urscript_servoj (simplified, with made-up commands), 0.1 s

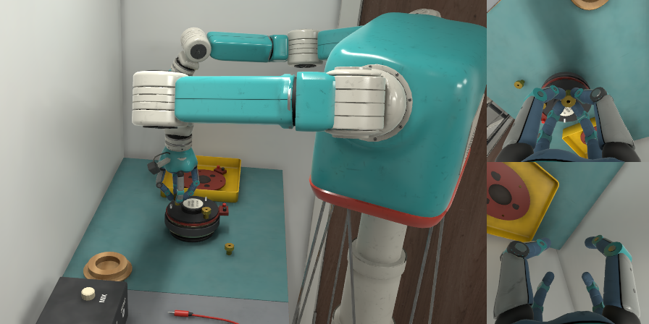R joints 67 25 -53 62 54 -72 34, 647 -120 212, 40 11 -91, 89 18 42, 70, tips 0 -41 123, 42 0 123, 0 42 123, -41 0 123. L joints 79 31 -94 86 -95 66 111, 456 98 121, 0 -1 -100, 77 63 -1, 17, tips 0 15 122, 14 0 121, 0 -15 123, -17 0 122. Torso joints 613. Base. Camera -169 1128 801, 37 -82 -44, -90 -44 7
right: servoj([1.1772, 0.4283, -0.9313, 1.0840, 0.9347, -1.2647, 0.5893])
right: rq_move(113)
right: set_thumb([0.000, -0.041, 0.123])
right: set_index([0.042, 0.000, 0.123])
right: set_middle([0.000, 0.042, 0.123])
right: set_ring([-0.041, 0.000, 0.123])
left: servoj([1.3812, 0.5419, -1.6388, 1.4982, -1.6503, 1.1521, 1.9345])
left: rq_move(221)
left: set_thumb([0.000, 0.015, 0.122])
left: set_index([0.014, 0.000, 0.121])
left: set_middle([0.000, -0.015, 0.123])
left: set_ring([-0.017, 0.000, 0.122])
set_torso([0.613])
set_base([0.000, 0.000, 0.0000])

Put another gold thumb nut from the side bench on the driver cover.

right: servoj([1.1760, 0.4276, -0.9319, 1.0830, 0.9342, -1.2631, 0.5891])
right: set_thumb([0.000, -0.042, 0.123])
right: set_index([0.042, 0.000, 0.124])
left: servoj([1.3892, 0.4967, -1.6306, 1.4142, -1.6263, 1.1592, 2.3443])
left: rq_move(251)
left: set_thumb([0.000, 0.008, 0.119])
left: set_index([0.007, 0.000, 0.119])
left: set_middle([0.000, -0.004, 0.117])
left: set_ring([-0.010, 0.000, 0.119])
set_torso([0.614])
set_base([0.000, 0.000, -0.0004])
